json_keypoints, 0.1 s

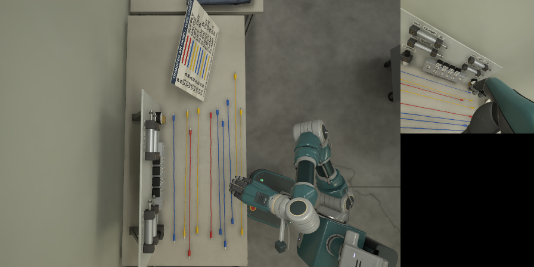R 446 -81 474, 0 0 -100, 100 0 0, 96, tips 15 -12 123, 21 106 124, 4 106 125, -13 107 122, -28 104 102. Camera 645 -167 1320, 3 -7 -100, -95 -33 0
{"arm": {"points": [445.7, -81.6, 593.6, 387.5, -81.5, 473.7, 503.5, -81.5, 473.5], "thumb": [14.9, -12.0, 123.1], "index": [21.1, 105.6, 124.2], "middle": [3.9, 106.3, 125.3], "ring": [-12.6, 106.7, 121.6], "little": [-28.2, 104.3, 102.2]}}

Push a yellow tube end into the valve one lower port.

{"arm": {"points": [445.5, -81.4, 593.2, 387.3, -81.3, 473.3, 503.3, -81.3, 473.2], "middle": [3.9, 104.3, 125.3]}}
